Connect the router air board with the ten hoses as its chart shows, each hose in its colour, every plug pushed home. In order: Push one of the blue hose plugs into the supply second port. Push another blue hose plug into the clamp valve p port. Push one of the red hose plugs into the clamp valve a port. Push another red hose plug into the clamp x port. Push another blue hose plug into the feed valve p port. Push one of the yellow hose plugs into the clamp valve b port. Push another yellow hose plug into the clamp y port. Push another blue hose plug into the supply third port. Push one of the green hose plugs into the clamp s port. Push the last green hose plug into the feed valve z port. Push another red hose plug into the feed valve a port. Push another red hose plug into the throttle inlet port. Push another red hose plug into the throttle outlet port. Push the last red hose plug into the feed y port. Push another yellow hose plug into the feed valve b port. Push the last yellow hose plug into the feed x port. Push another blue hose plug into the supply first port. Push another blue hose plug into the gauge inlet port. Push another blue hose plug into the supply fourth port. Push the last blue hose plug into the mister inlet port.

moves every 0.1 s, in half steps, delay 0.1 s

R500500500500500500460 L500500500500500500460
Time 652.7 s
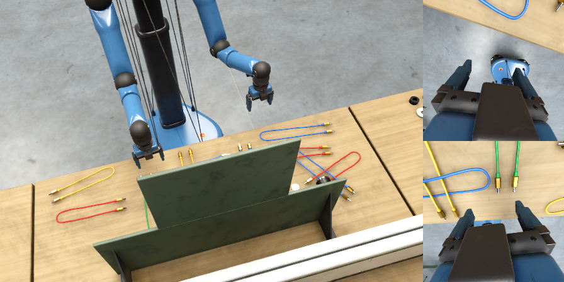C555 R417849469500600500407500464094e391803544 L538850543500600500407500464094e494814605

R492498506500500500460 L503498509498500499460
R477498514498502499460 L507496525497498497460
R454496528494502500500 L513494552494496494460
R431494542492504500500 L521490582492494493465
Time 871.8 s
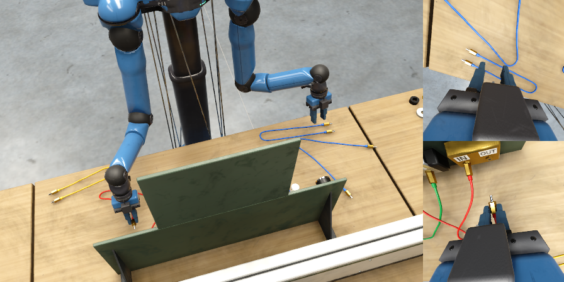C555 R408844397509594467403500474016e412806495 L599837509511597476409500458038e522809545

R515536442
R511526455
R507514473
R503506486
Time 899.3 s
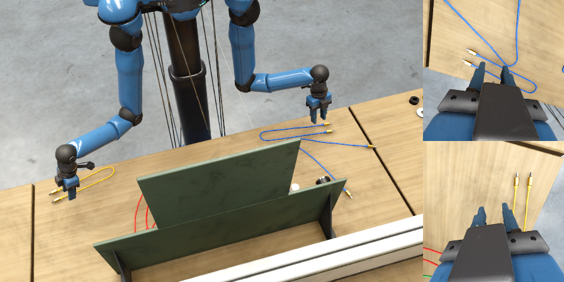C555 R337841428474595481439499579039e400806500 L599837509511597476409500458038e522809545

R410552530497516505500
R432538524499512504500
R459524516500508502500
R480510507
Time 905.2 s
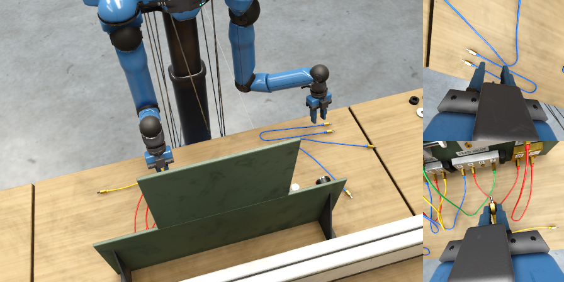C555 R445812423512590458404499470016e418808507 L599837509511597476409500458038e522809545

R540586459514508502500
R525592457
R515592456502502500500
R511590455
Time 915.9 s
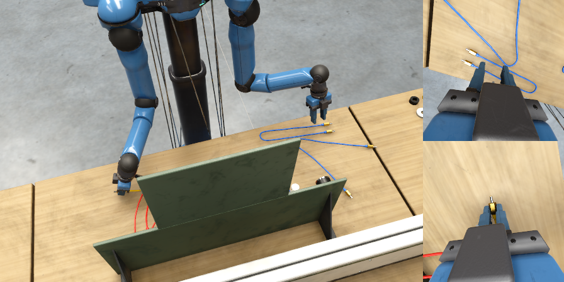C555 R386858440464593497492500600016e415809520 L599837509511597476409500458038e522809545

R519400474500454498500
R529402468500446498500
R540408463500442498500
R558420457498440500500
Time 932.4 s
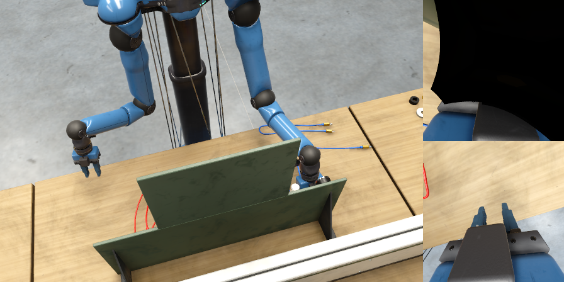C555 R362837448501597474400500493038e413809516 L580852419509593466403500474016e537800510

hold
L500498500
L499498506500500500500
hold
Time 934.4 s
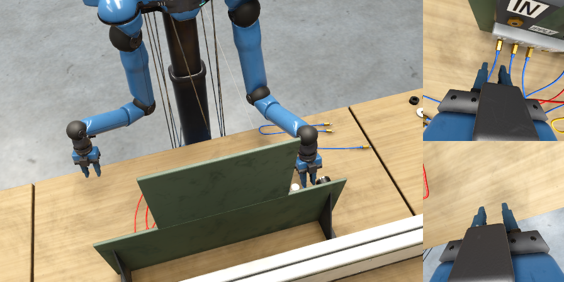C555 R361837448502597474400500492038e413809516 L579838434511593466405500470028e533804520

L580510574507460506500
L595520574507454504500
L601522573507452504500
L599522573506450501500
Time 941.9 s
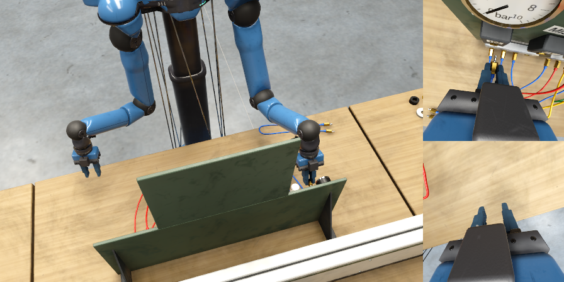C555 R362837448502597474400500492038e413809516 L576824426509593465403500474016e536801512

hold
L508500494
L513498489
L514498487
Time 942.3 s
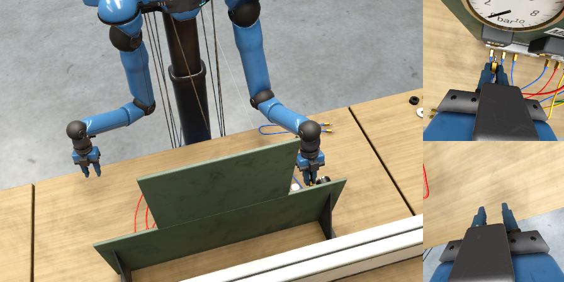C555 R362837448502597474400500492038e413809516 L577824425509593465403500474016e537800511

L512498486
L508498485
L504498485
L504498485498500500500
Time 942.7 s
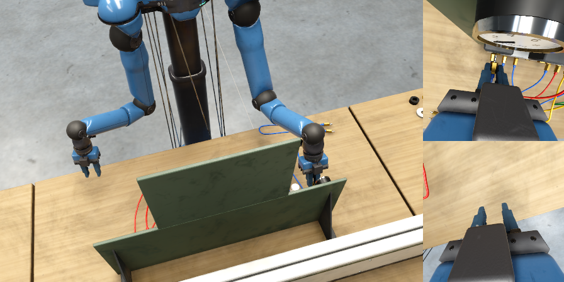C555 R362837448501597474400500492038e413809516 L579824422509593465403500474016e539799508

L504498483
L504496485
hold
hold
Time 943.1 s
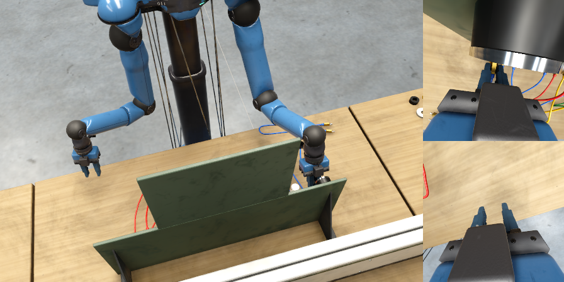C555 R361837448502597474400500492038e413809516 L580824420509594466403500474016e539797506

hold
hold
L505496487496500499500
L507494481494500499500
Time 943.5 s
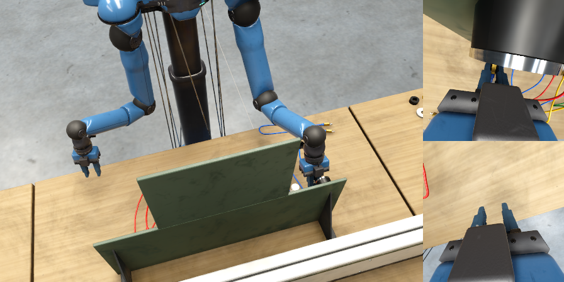C555 R362837448502597474400500492038e413809516 L580824420509594466403500475016e539797506

L508494475
L509494471493500496500
L509494471
L506492475
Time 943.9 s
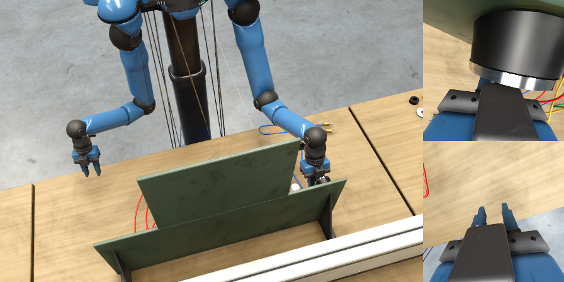C555 R361836448502597474400500492038e413809516 L580824419509593466403500475016e540796505

hold
L508494477
L506496485494500499500
L502498492496500499500
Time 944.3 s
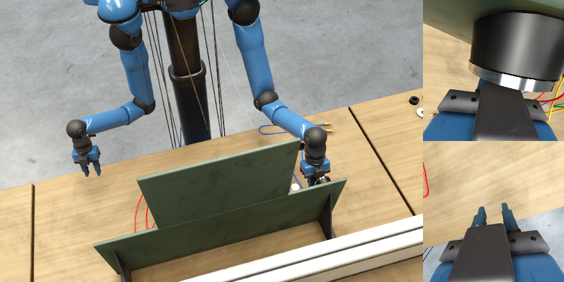C555 R361836449502597474400500492038e413809516 L580824419509594466403500475016e540796504

L501498494
hold
hold
L500498498500500500500
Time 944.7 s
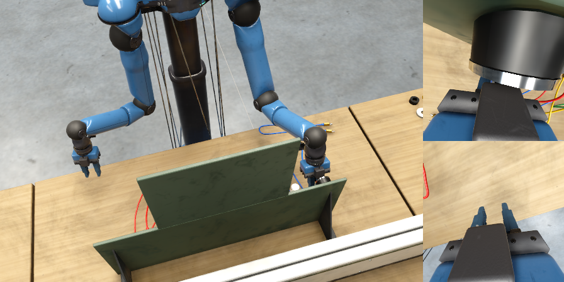C555 R362837448502597474400500493038e413809516 L580824419509593465403500475016e540797505

L499498504
L499498506
hold
hold
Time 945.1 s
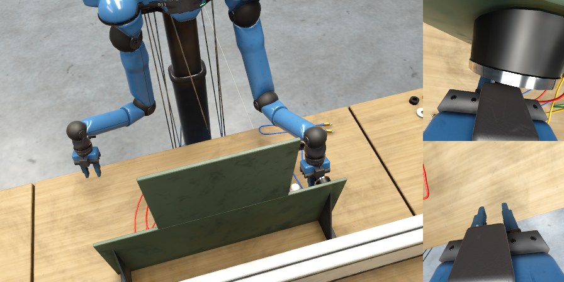C555 R362837447501597474400500493038e413809516 L580824419509593465403500475016e540797506

hold
L500498500
L501498496500500500511
hold
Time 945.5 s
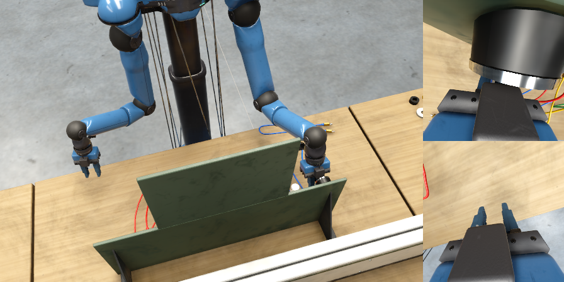C555 R362837448502597474400500492038e413809516 L580824419509593465403500475016e540797506

hold
hold
hold
hold
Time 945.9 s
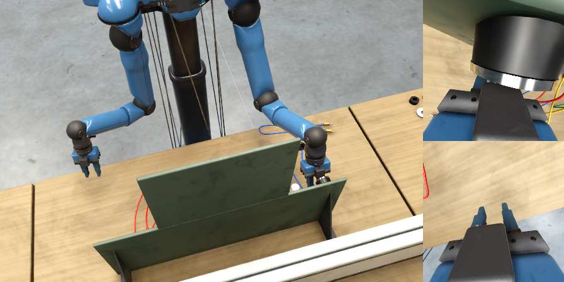C555 R362837448501597474400500492038e413809516 L580824418509593465403500475027e540797505

hold
L497492505
L497482514
L493470527
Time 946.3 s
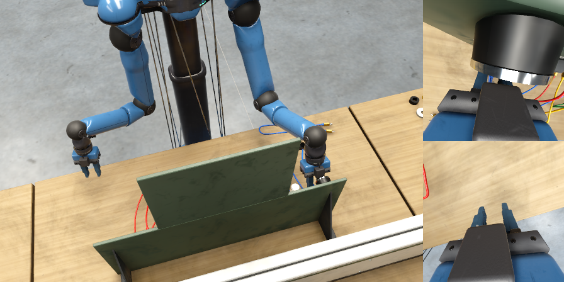C555 R362837448502597474400500492038e413809516 L580822419509593465403500475027e540797505

L489462545
L486468571502498500500
L487484592502494500511
L503506602501484502500
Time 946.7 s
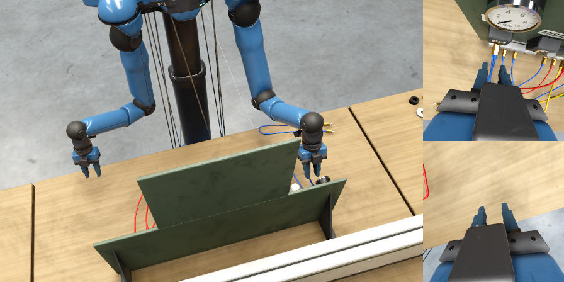C555 R362837447502597474400500492038e413809516 L578816431510593465404500473027e538800511

L523526603503474503500
L542542602505464503500
L551550600507458504500
L553552598505458503500
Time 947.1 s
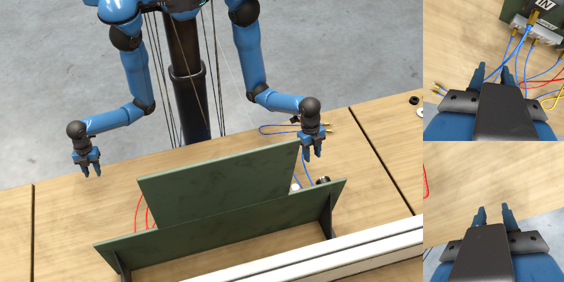C555 R361837448502597474400500492038e413809516 L583822454515594470412499453038e533805525

L555550599504458501500
L555550601504458499500
L553548600502458499500
L553550600500456498500
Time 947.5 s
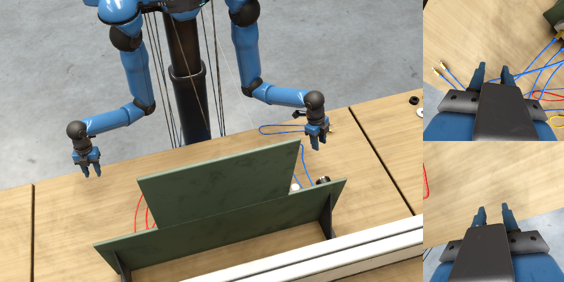C555 R362837448502597474400500492038e413809516 L595833476522595479431499428038e528808536

L553548598501456496500
L554544596501458496500
L555542599499458496500
L554544596500458494500
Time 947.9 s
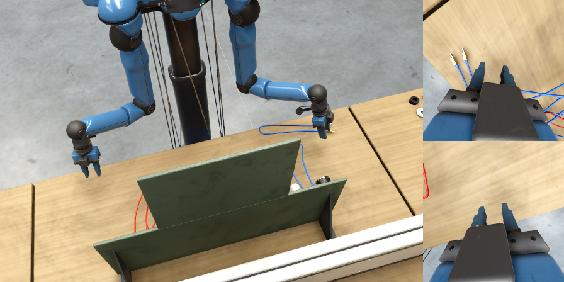C555 R362837448502597474400500492038e413809516 L607843497529595487458500409038e523809543

L547548589500462494500
L535538565499472496500
L523524541499482496500
L512510519
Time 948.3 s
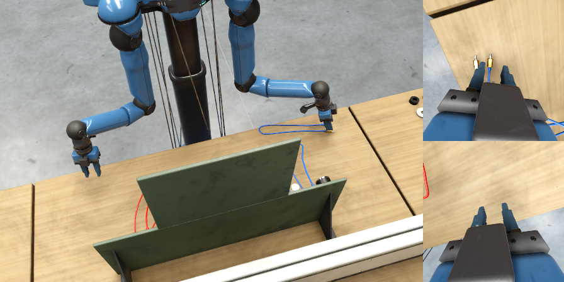C555 R362837448502597474400500492038e413809516 L616852514534594493482500402038e521809544

L503504505
L502500500500498500500
hold
hold
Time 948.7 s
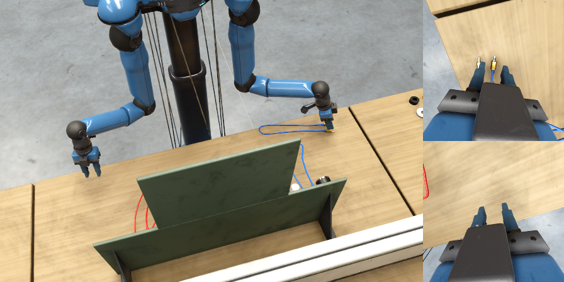C555 R362837448502597474400500493038e413809516 L617853516535593494484500401038e521809545

hold
L499510498500500500492
L497522497500498500500
L497534497500494500500
L497542495500494500500
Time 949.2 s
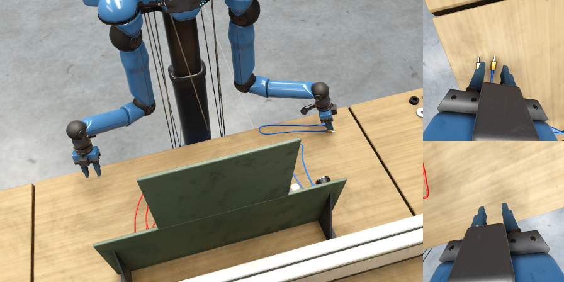C555 R362837448502597474400500492038e413809516 L617857515535593495486500401035e521809545

L497540495500496498500
L498534500
L498522501
L500512500
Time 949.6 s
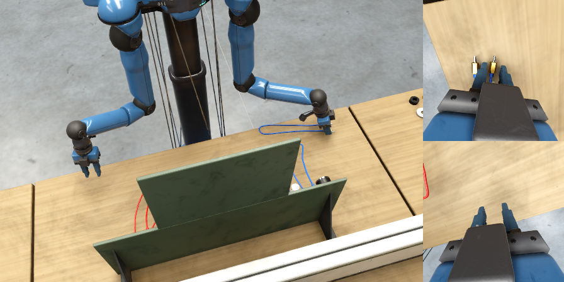C555 R362837448502597474400500492038e413809516 L616864515536593496488500401030e520809545

hold
L500502500
hold
L500502500501500502471
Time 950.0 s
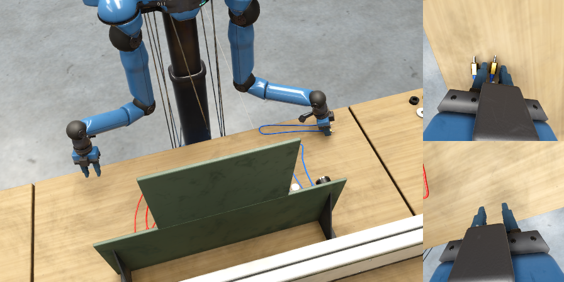C555 R361837448502597474400500492038e413809516 L616866515536593496488500401030e520809545

hold
L500502500500500500500
hold
hold
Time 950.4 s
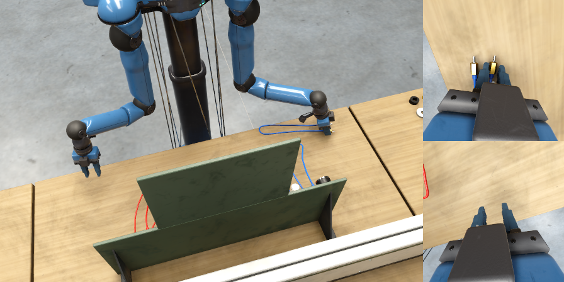C555 R362837448502597474400500493038e413809516 L616866515536593496488500401016e520809545

hold
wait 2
L500490500
L499476498500502500500
L500454484500506500500
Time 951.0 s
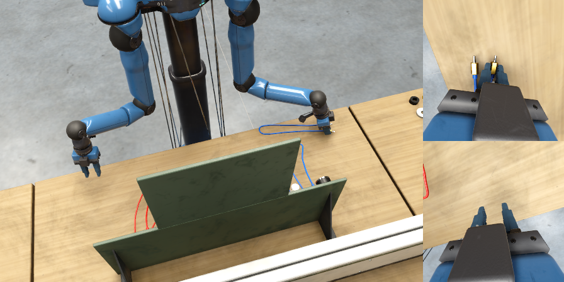C555 R362837448502597474400500492038e413809516 L616865515536593496488500401016e520809545

L500438467500512500500
L500432442500520500500
L500430419500528500500
L501430407500534502500
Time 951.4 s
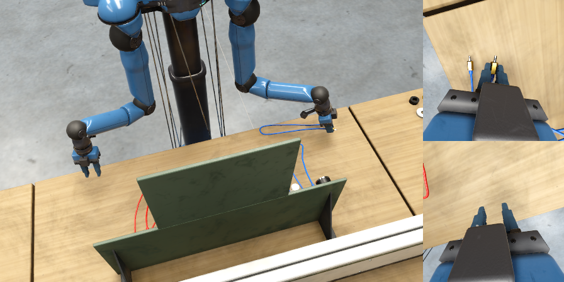C555 R362837448502597474400500492038e413809516 L616853507536593493479500402016e523809544

L500432405500536502500
L486434410500536500500
L468436415500536500500
L445440424498536500500
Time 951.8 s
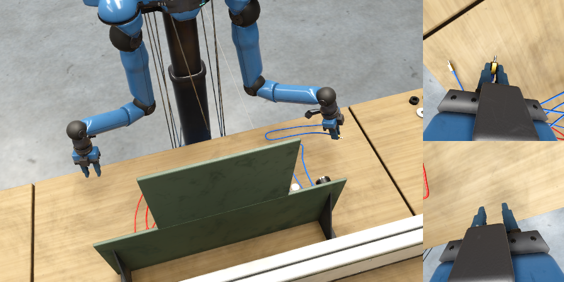C555 R362837448501597474400499493038e413809516 L615838487532593484454501411016e532808537

L427446432498538501500
L416448435500540502500
L414448434498538500500
L416452435498538500500
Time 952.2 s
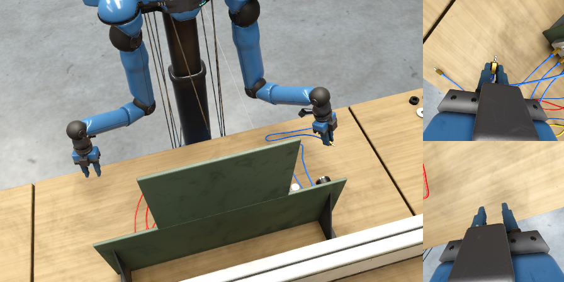C555 R362837448501597474400500493038e413809516 L600825471526593475431501428016e532807533

L416456435498538500500
L411470436498536500500
L407486437498532500500
L404504438500528502500
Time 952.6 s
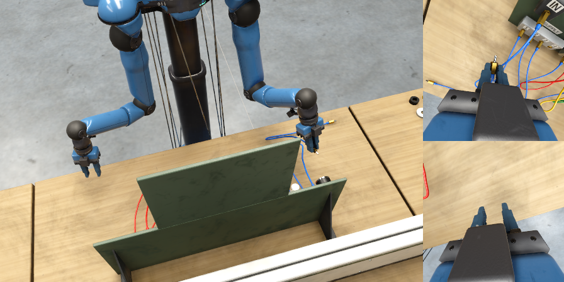C555 R362837448501597474400499493038e413809516 L581816457520593468414501450016e530807529

L401518442501524502500
L405530443501522502500
L413540445501520502500
L435558446500514502500
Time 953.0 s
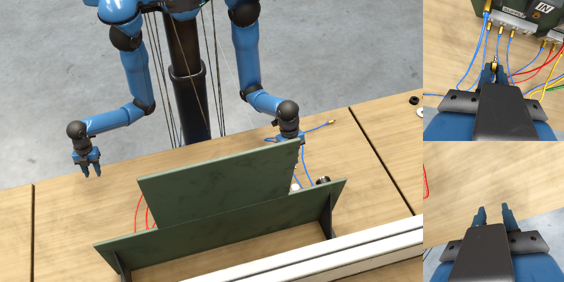C555 R362837448501597474400500493038e413809516 L559819443513593466405501467016e526807527

L460574448500508502500
L478586451
L486588451
L481582452498500500500
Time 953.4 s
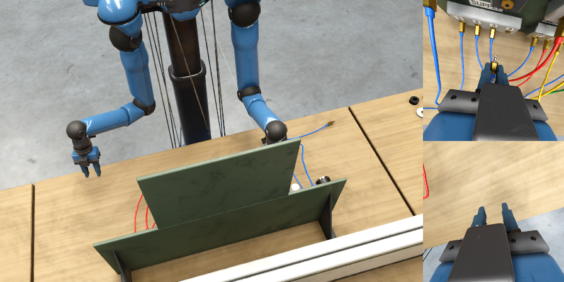C555 R362837448501597474400500493038e413809516 L549834432509593465403500475016e524806525

L475570454
L476550459
L482532466
L493518478
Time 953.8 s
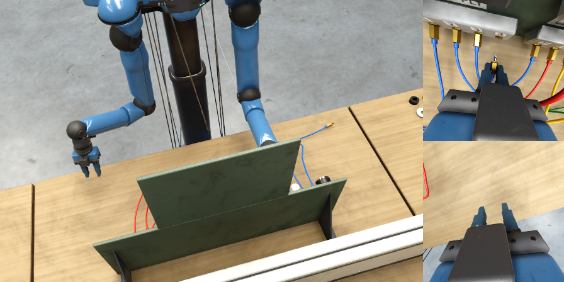C555 R362837448501597474400500493038e413809516 L544850422510593465403501475016e524805520

L501510488
L502504492
L501502496
hold
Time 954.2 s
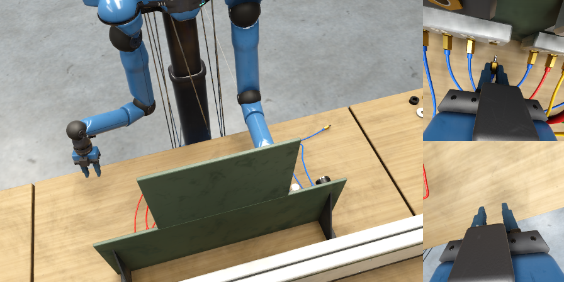C555 R362837448501597474400500492038e413809516 L543852418509593465403500475016e524804517

hold
hold
L507500496
L515500489
L516500486
